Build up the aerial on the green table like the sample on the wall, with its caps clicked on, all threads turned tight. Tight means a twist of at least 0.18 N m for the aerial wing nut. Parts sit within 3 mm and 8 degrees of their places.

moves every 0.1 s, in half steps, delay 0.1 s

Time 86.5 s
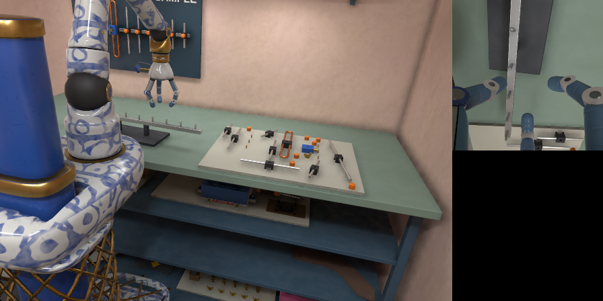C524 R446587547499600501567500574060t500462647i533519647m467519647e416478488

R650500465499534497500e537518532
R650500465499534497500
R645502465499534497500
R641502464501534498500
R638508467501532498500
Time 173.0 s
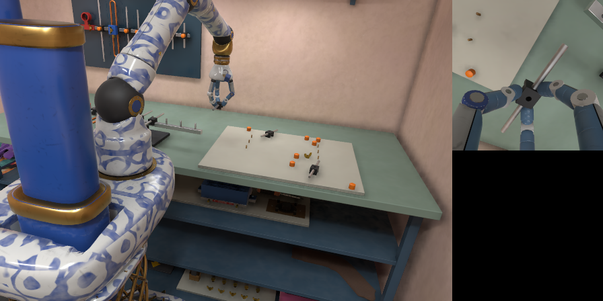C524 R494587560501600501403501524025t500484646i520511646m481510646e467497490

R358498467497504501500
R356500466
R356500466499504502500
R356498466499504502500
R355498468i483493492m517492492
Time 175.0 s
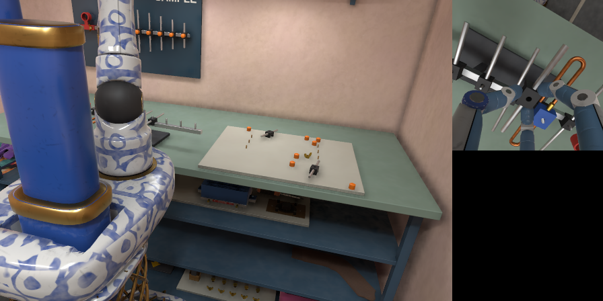C524 R402587540500600500405500530025t500484646i520512646m481511646e430482477

B510462500
B513452500
B515447501
B515444501
B514447500
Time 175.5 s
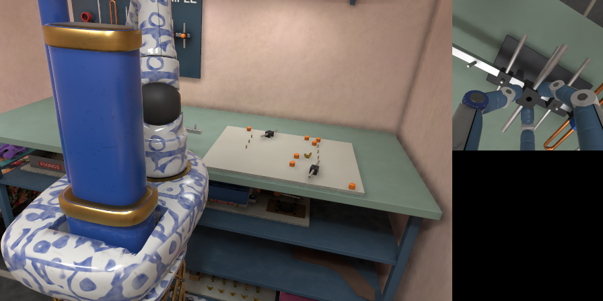C524 R424587540500600500405500530025t500484646i520512646m481511646e453482477

B513453500
B510462500
B507475500
hold
hold
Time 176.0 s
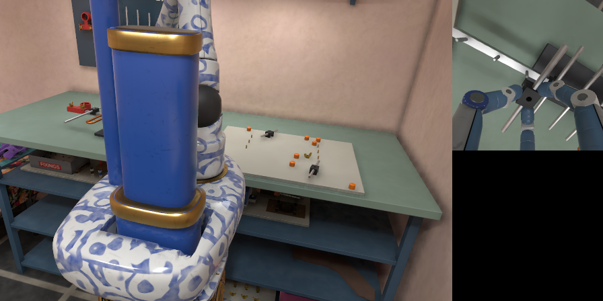C524 R448586540500600500405500530025t500484646i520512646m481511646e476482478

hold
hold
hold
hold
hold
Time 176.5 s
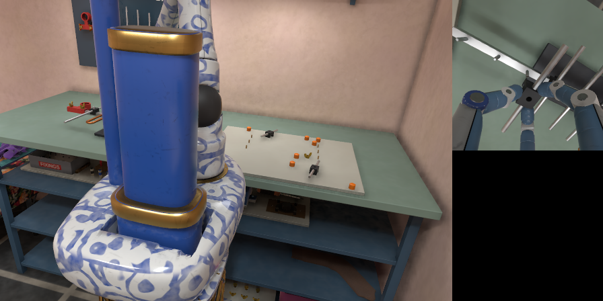C524 R448587541500600500405500530025t500484646i520512646m481511646e476482478

R501504498
R501508496499498502500
R502510494
R504510495
R502510494501498503500
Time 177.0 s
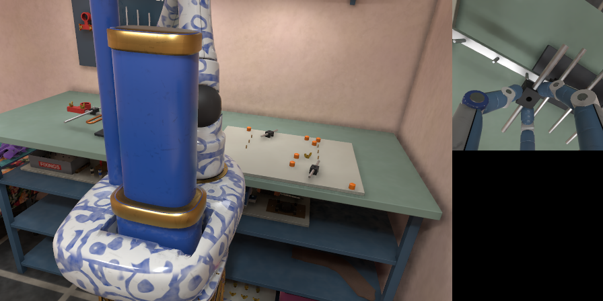C524 R448588540499600500404499529024t500484646i520512646m481511646e477482478

R502508494
R502508494
R501510496500498500500
R504510495499498502500
R504510495
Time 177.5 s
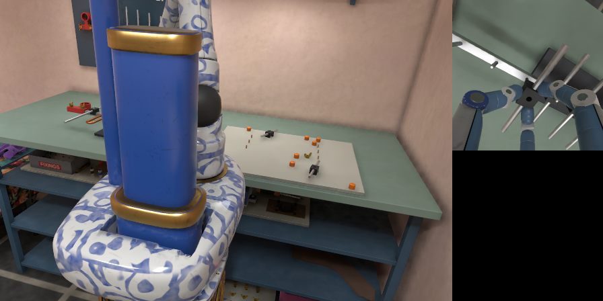C524 R448591539498600500404498528024t500484646i520512646m481511646e477482478

R501510498
R500510500
R500510500
R500510500
R500510500
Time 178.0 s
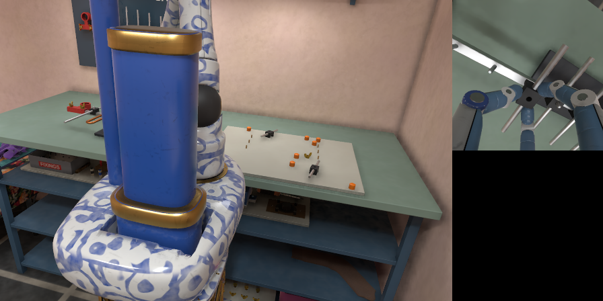C524 R449594538497600500404498528024t500484646i520512646m481511646e477483479

R500510500
R501512498
R501512498t500510495i483493492m519493491
R500510500
R500510500
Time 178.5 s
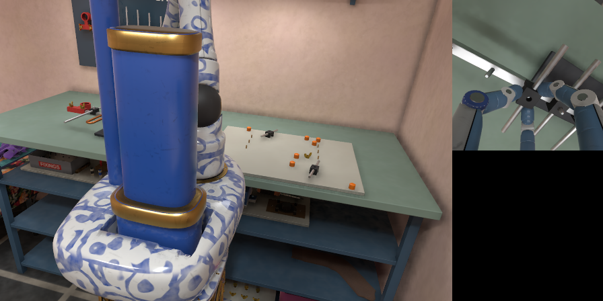C524 R449597538497600500404498528024t500484646i520512646m481511646e477484481

R500510500
R500510500
R500510500
R500510500
R500510500
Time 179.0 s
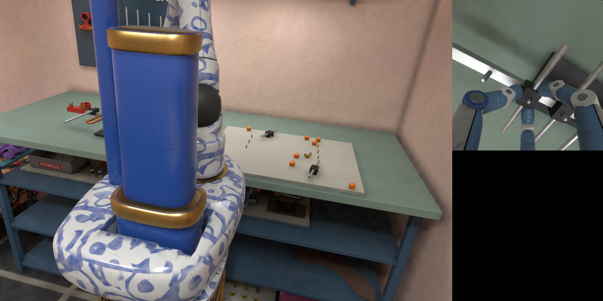C524 R449600538497600500404497528024t500484646i520512646m481511646e476485483

hold
R500500500
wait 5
Rt500509496i483494492m517494492
R501498498t500504498i492497497m508497497
Rt500499500i500500501m500500501
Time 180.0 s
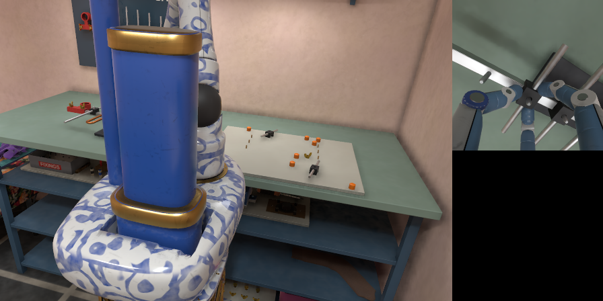C524 R449601538497600500404497528025t500484646i520512646m481511646e476485483

Ri501500500m499500500
Rt500498500i501500500m499501500
Rt500498500i502501499m499501499
Rt500497500i503502500m498502500
Rt500491501i507504500m494503500
